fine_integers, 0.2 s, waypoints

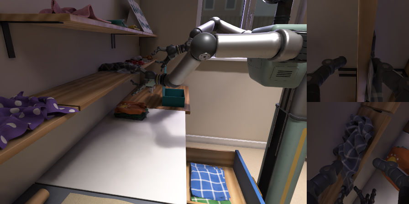R 687 -193 1163, 94 1 -34, -29 -51 -81, 45, tips 0 -32 145, 23 102 129, 0 30 146, -23 100 131. L 786 -1 1062, 99 -15 0, -1 -6 100, 35, tips 0 27 145, 23 -103 129, 0 -25 147, -23 -103 129. Base. Camera 467 1028 1268, 17 -93 -32, -98 -19 2
68728,-19301,116296,-19016,10752,-13213,4461,0,-3202,14485,2303,10228,12922,0,3029,14648,-2303,10044,13112,78645,-56,106201,13154,10628,11425,3472,0,2746,14523,2303,-10274,12904,0,-2496,14674,-2303,-10253,12909,0,0,0

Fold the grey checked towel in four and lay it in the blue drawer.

68780,-19306,116264,-19027,10756,-13208,4450,0,-3229,14485,2303,10222,12919,0,3003,14643,-2303,10355,12807,78082,366,105793,13200,10648,11429,1962,0,1664,14225,2303,-10309,12922,0,-2445,14615,-2303,-10284,12873,-20,25,1
